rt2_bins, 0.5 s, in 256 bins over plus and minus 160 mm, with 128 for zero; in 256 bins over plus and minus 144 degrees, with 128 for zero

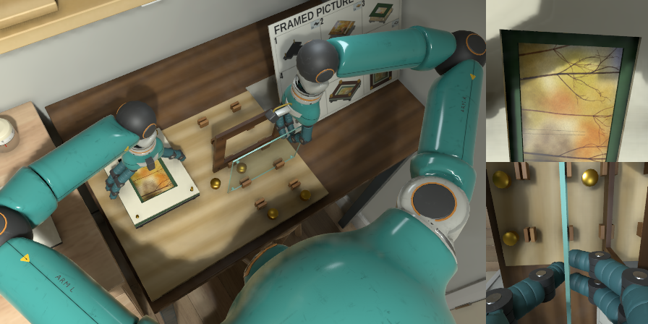R 381 -206 959, 0 0 -100, 100 1 0, 0, tips 0 -7 145, 12 8 146, -12 7 146. L 509 87 837, 3 -1 -100, -1 -100 1, 126, tips 0 89 137, 12 -89 137, -12 -89 136. Base. Camera 63 218 1728, 36 -34 -87, -54 -83 10

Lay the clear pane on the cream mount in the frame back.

0 128 128 128 128 128 128 255 128 132 125 128 124 125 128 125 126 128 128 126 126 128 128 0 128 128 128 128 128 128 128 128 128 128 128 128
